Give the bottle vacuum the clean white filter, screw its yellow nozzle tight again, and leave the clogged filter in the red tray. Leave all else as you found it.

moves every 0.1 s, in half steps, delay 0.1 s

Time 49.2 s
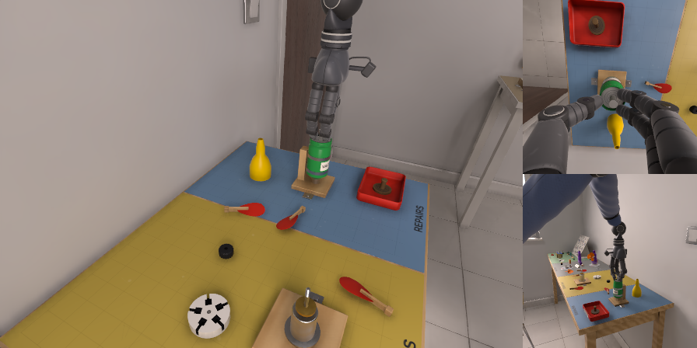C533 R537565408500600500456500410022t500477676i515521678m485522678e632447456

R499468496500496500500t500496500i500505500m500504499
R496442499500490500500t500487500i500513500m500512499e510474483
R478442503502480500500t500480500i500520500m500520500
R461462507502468500500t500480500i500520500m500520500
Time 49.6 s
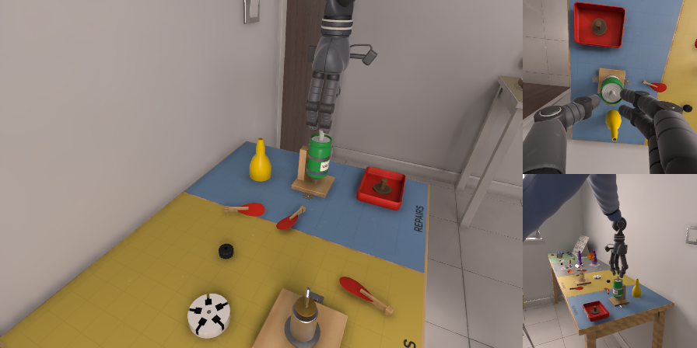C533 R536558409500600500461500408038t500469677i515529678m485529678e634445454

R457482508500442498500i500514500m500514500
R465492507500418498500e477484477
R471494506502406500500e481480476
R473492506502404502500e481482476
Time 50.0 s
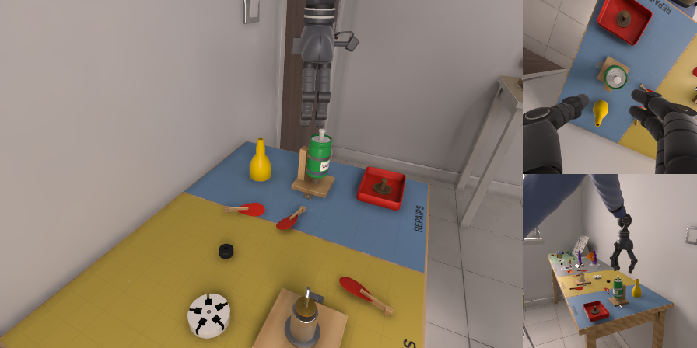C533 R528555411501600500507499400070t500453676i515546678m485546678e629440449

R468494504500406500500e477486477
R461496507500406500500e472486471
R457496508500406500500e470484470
R457498510502406502500e467484468
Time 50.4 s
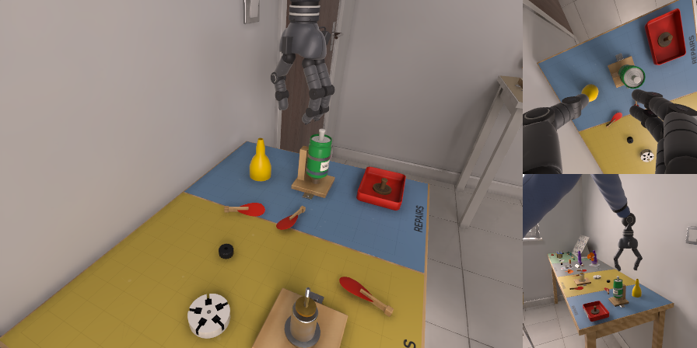C533 R520554412501600500569499428071t500453676i515546678m485546678e624436442

R457498510502404502500e467484466
R461500507500404502500e469486466
R466502505500404500500
R471504506502402500500
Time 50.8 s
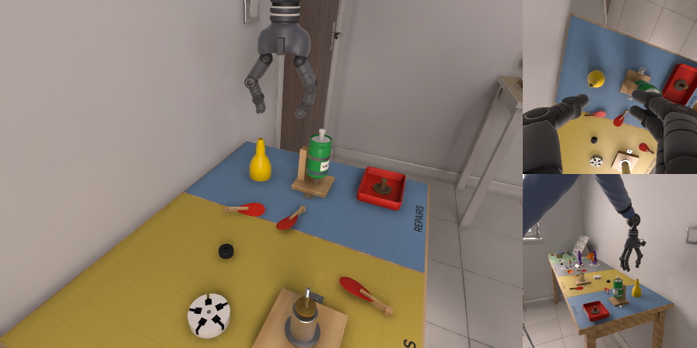C533 R511555415501600500599499489071t500452676i515546678m485546678e617432434

R473506506502400502500
R467514507500414502500e468508488
R461526507500432502500e459536512
R467536507500448500500e459552526
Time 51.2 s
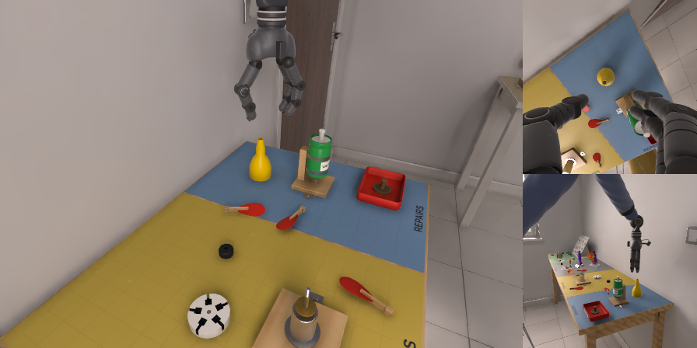C533 R504558417501600500585500552071t500452676i515546678m485546678e612430428

R480536503500458500500e472550530
R494522501500470502500e483536526
R500510498500482502500e491528521
R501502496502492502500e492524519
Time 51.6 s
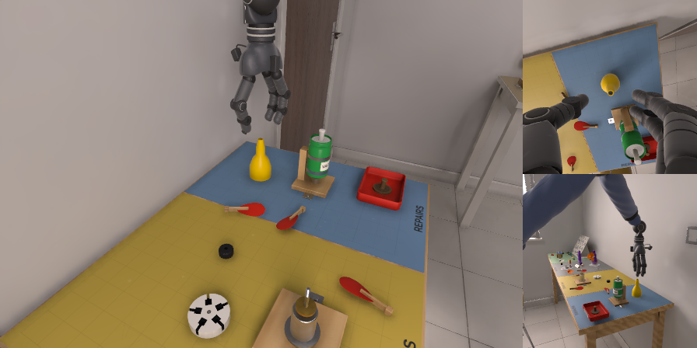C533 R500564418500600500567500574071t500452676i515546678m485546678e606438433

R501502496502496500500
Re493516511
hold
hold
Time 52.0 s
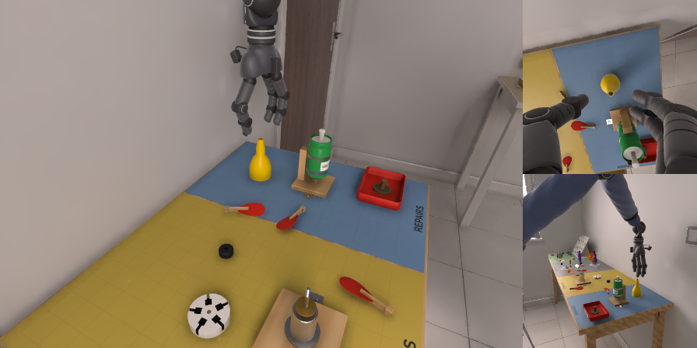C533 R500565418500600500565499576071t500452676i515546678m485546678e605441436

hold
hold
R500524498e490540528
R500554498i500499500m500499500e481578555
R500588500498500500500e475612570
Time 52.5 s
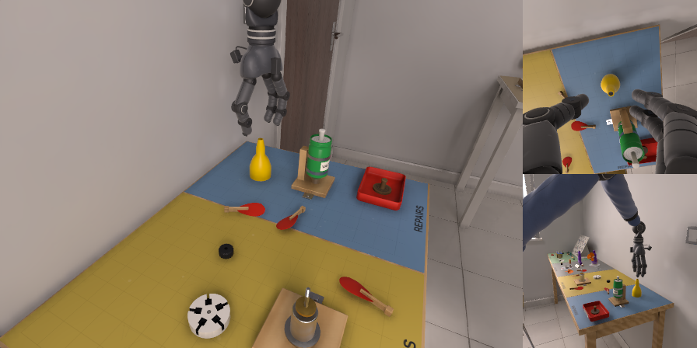C533 R500566417500600501565500576071t500452676i515546678m485546678e605444438

R500604500e474612562
R502604500e473588538
R501588496
R503566494
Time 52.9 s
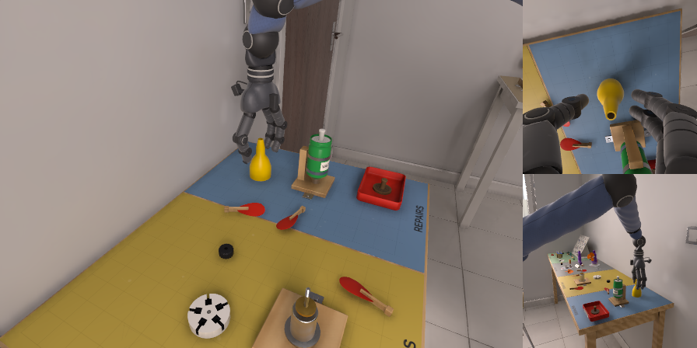C533 R500587418500600499565500576071t500452676i515546678m485546678e600464449

R503544496e488544516
R502522498e492534513
Re495520507
hold
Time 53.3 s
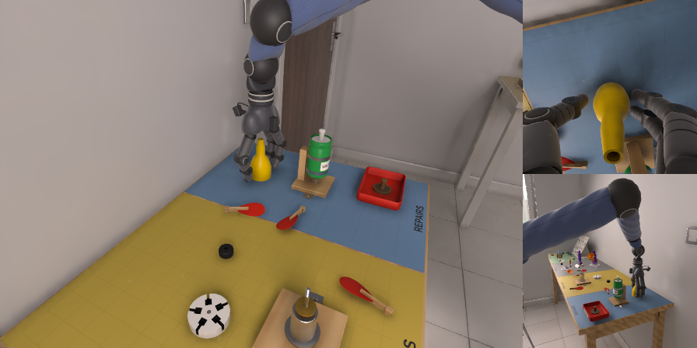C533 R500598418500600500565500576071t500452676i515546678m485546678e597472452

hold
hold
hold
Rt500505500i500495500m500495500
hold
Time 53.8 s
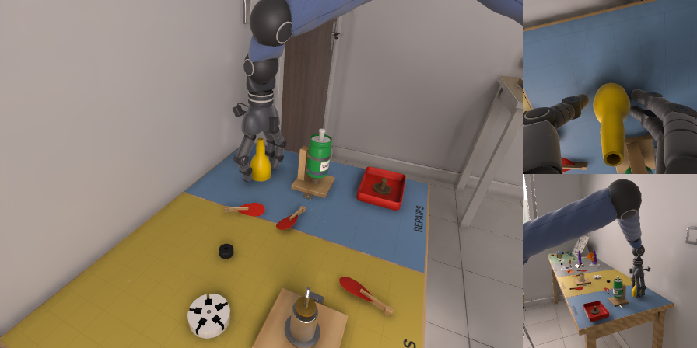C533 R500598418500600500565500576071t500452676i515546678m485546678e597472452

Rt500505500i500495500m500495500
Rt500505500i500495500m500495500
Rt500505500i500495500m500495500
Rt500505500i500495500m500495500
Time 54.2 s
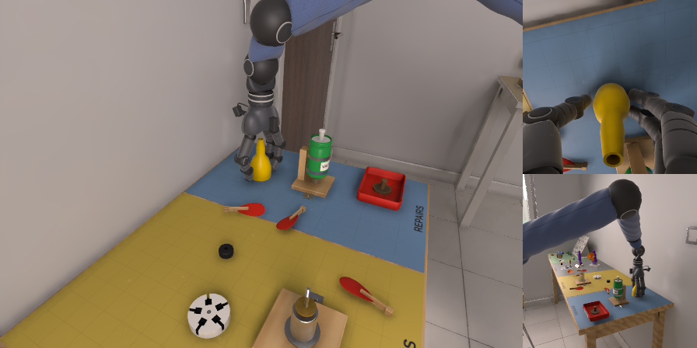C533 R500598418500600500565500576060t500458677i515540678m485540678e597472452

Rt500505500i500495500m500495500
Rt500501500i500499500m500499500
Rt500511497i500492498m500492498
Rt500522494i500484496m500484496
Rt500529490i500478494m500478494
Rt500528491
R502488498t500528491i500477494m500477494
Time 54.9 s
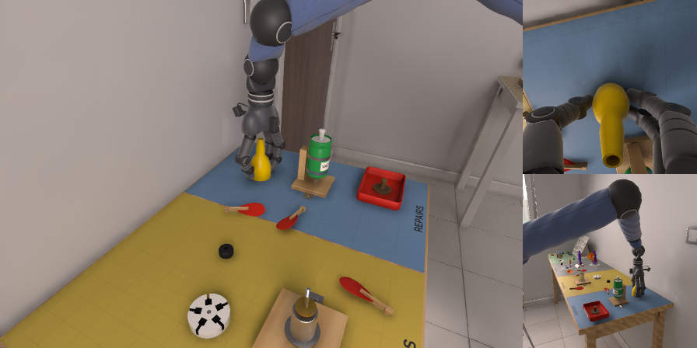C533 R500598418500600500565500576050t500463676i515536678m485536678e597472452

R502470498
R502460498
R502462498
R500472498
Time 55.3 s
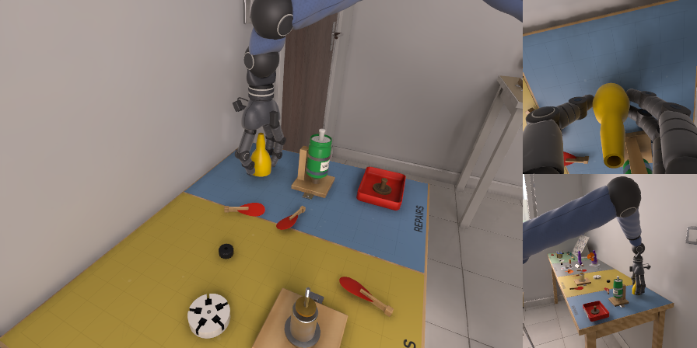C533 R500594418500600500565501576050t500464676i515536678m485536678e599470452

hold
hold
hold
hold
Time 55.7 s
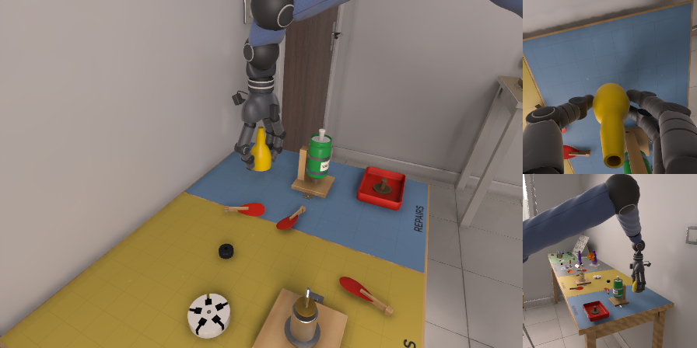C533 R500591418500600500565500576050t500464676i515536678m485536678e599468452

R504470497502496500500
R504440497502490500500
R507408493500482500500
R513392492500478500500e526442482
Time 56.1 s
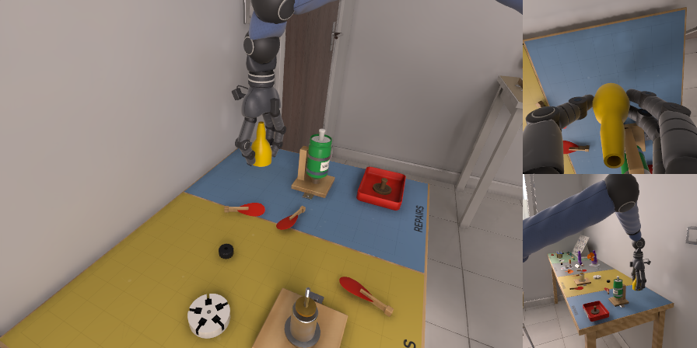C533 R501585418500600500563500578050t500464676i515536678m485536678e601465451

R523382491500476500500e536434481
R535382487500472500500
R556398480500466498500
R575420476502458498500
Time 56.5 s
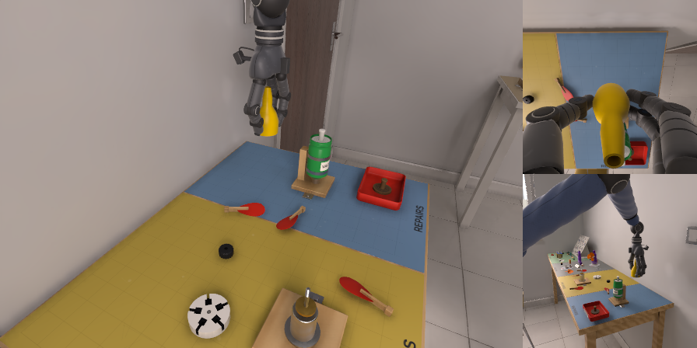C533 R505562416499600500548501588050t500464676i515536678m485536678e610452448

R595452469502456498500
R602480466500458498500e574482522
R593496469500462498500e563492522
R573500474500470498500e549498518
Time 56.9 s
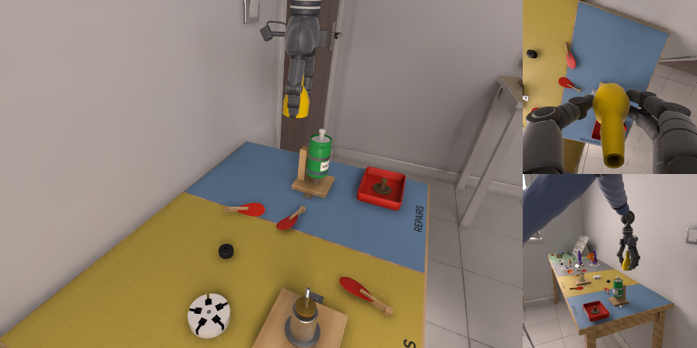C533 R523551411499600500519500598050t500464676i515536678m485536678e625444450

R552502481500484498500
R532502486
R519500491
R511500494500500498500
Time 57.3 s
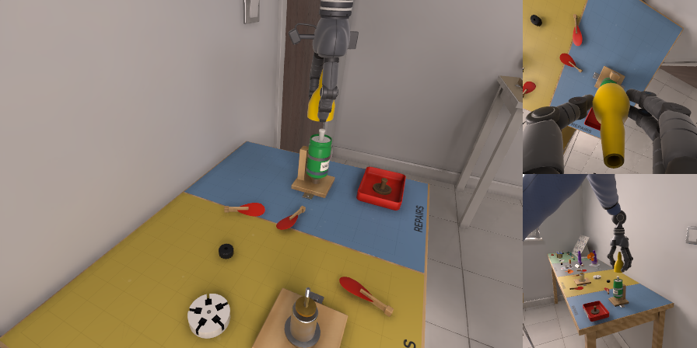C533 R535552407499600501505499600050t500464676i515536678m485536678e634444453

hold
R503498496
hold
hold
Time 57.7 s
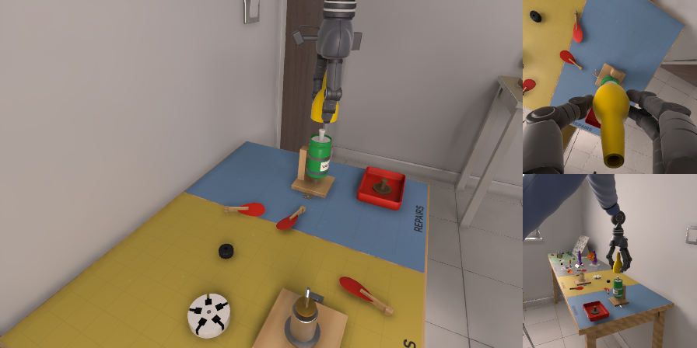C533 R537552407500600500505500600050t500464676i515536678m485536678e634444453

hold
R500524498
R500550498
R500560498
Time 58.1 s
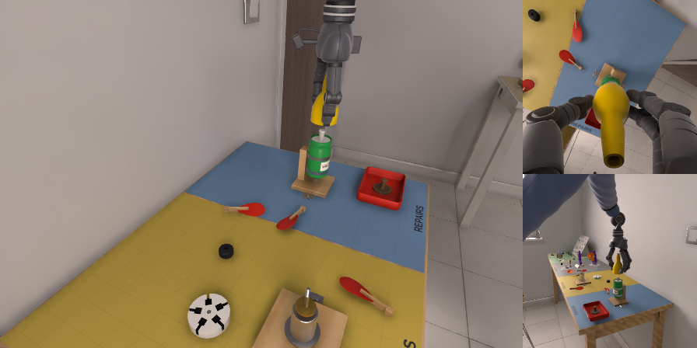C533 R537555407500600500505500600050t500464676i515536678m485536678e634445454

R500548498e490526515
R501534496e493518511
R501522496e495514509
R502510498e499510508
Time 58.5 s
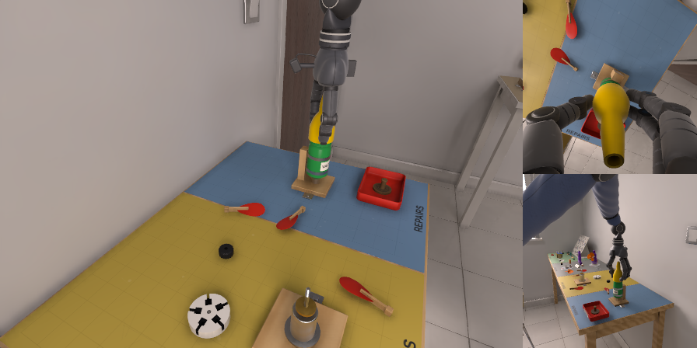C533 R536565407500600500505500600050t500464676i515536678m485536678e630450456

hold
hold
hold
R500502498498526500500
R500502498498556500500
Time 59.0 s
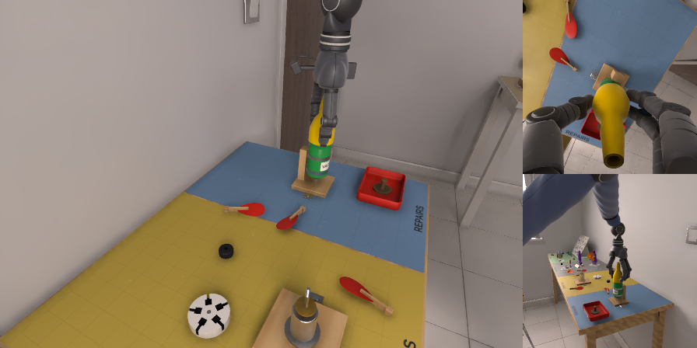C533 R537566407500600500505500600050t500464676i515536678m485536678e630450457

R500502498500580500500e497516508
R500502498500592500500
R500502498498600500500e498520512
R500502500498602500500
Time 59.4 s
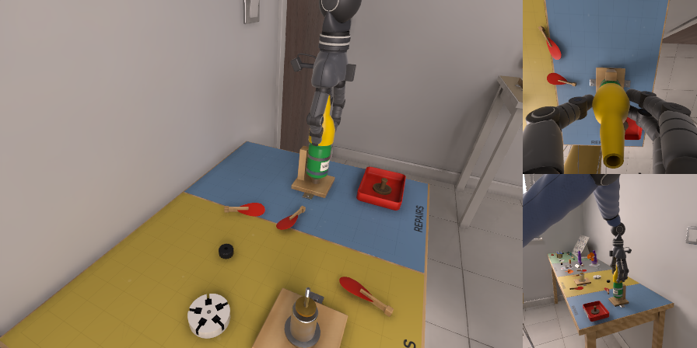C533 R536566407500600500554500584050t500464676i515536678m485536678e629453458

R500502500498602500500
R500502500500602502500e500520512
R502502500500600502500
R502502500500602502500e502518512
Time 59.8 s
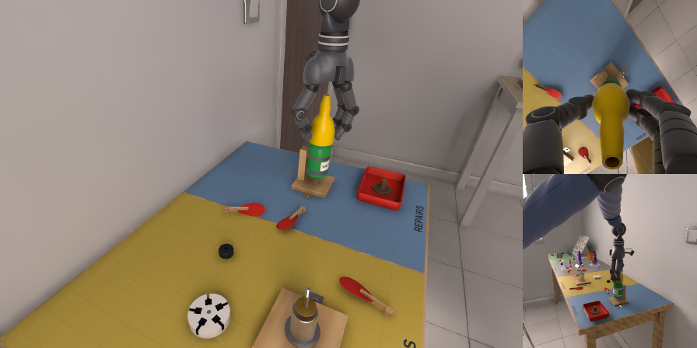C533 R536566407500600500596500527050t500464676i515536678m485536678e629456460

R502502500498602500500
R502502500498604500500e502520512
R502502500500602502500
R504502497500602502500
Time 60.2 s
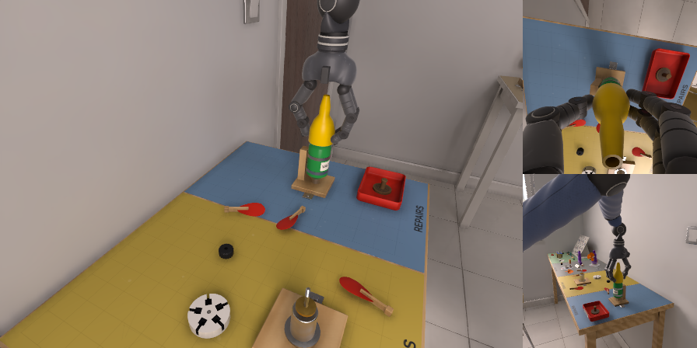C533 R536566407501600499589499455050t500464676i515536678m485536677e629459461

R504502497500600502500e501518510
R504502497500602500500
R504502497500600500500e499514508
R504502497500596500500e503504504
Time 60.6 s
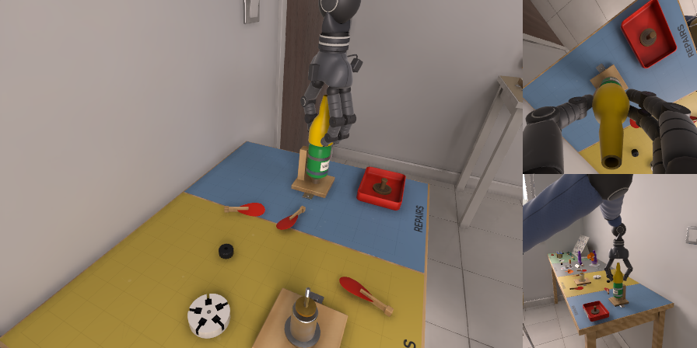C533 R536566407500600500537500407050t500463676i515535678m485535677e628461463

R504502497500594502500e505484493
R504502497500596500500
R503502496500600500500e501506504
R503502496500600500500
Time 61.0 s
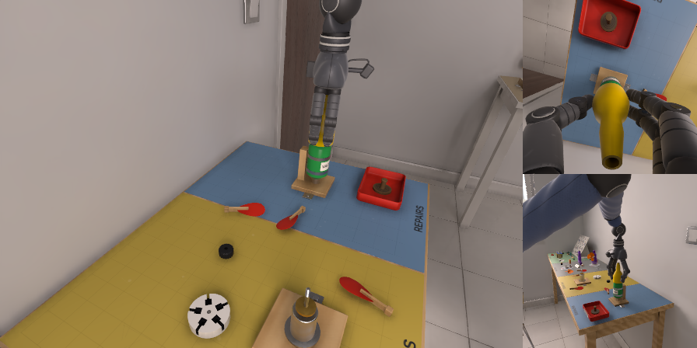C533 R537567407500600500468500405050t500463676i515535678m485536677e629460463

R503502496500600500500e499514508
R501502496500594500500e501506504
R501500496500576500500e505482491
R501500496500554500500t500518496i500485497m500485497e508468483
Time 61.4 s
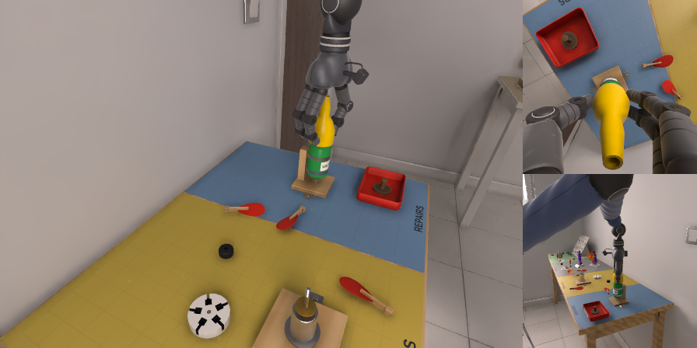C533 R537567407500600500414500448049t500464676i515536678m485536678e629461463

R501500496500526500500t500504499i500496499m500496499
Rt500499500i500501500m500501500
Rt500498500i500502500m500502500
Rt500497500i500503500m500503500
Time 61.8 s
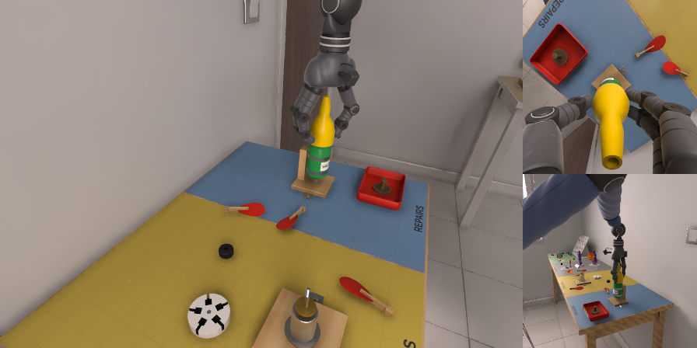C533 R537567407500600500404500471052t500462676i515537678m485537678e630456460

Rt500495500i500505500m500505500
Rt500494500i500506500m500506500
Rt500496500m500504500
hold
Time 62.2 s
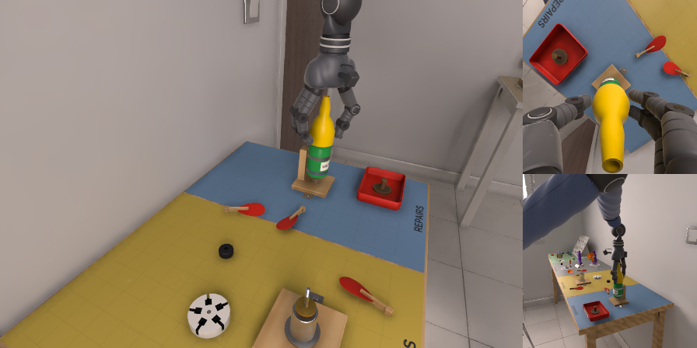C533 R537567407500600500404500470062t500457676i515541678m485541678e630456460

hold
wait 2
R502498498500474500500
R502498498500446500500e504494497
R502496500502422500500
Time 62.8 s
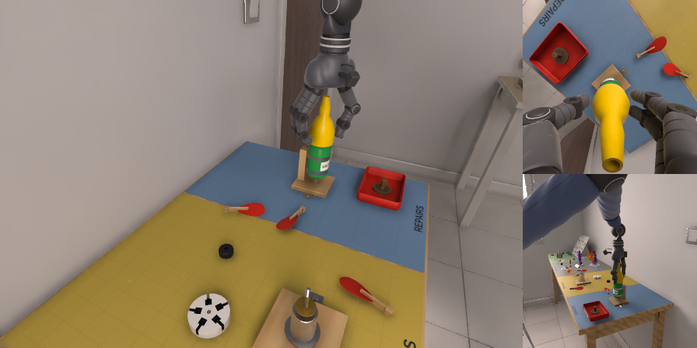C533 R537567407500600500407500464066t500455676i515544678m485543678e630456460

R500496498502408500500e503488496
R500498498502400500500
R500498500500400500500e503490496
R500496500500400500500
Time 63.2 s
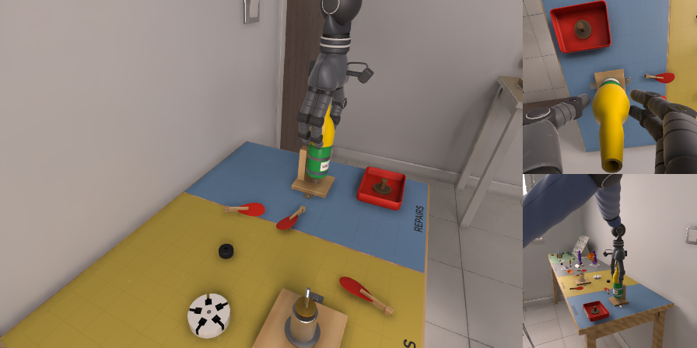C533 R537567407500600500446500416066t500455676i515544678m485543678e630453459

R500494498502400500500e503488494
R499496496502400500500e501486492
R499498496502400500500
R502498498500402500500e503488494
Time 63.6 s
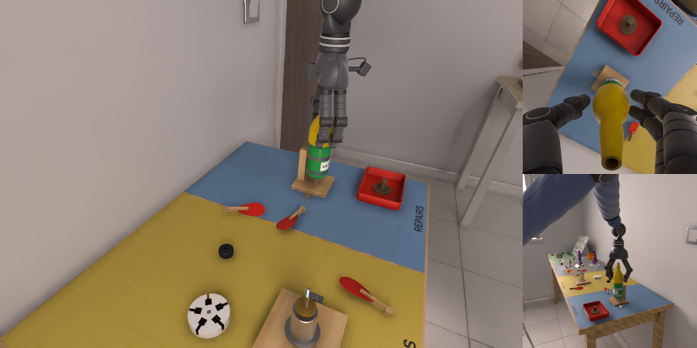C533 R537567408500600500517500401066t500455676i515544678m485543678e630450457

R502496498500400500500
R500494498502398500500e503486490
R499496496502400500500
R499496496502400500500e501486490
